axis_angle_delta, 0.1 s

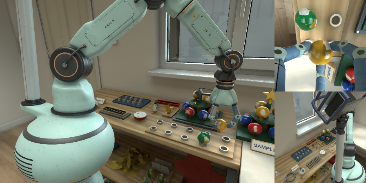R 263 -472 108, 0 -1 -100, 89 -45 0, 44, tips 0 -29 147, 26 15 146, -27 16 147. Base. Camera -394 -516 450, 79 52 -32, 54 -84 -4

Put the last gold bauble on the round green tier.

position: 3.6 2.8 1.8; rotation: 0.60 -0.01 0.80 0.9; gripper: 2.9; thumb: 0.0 1.4 -0.5; index: -1.6 -0.9 -0.7; middle: 1.8 -1.1 -0.7
base: 0.0 0.0 0.0
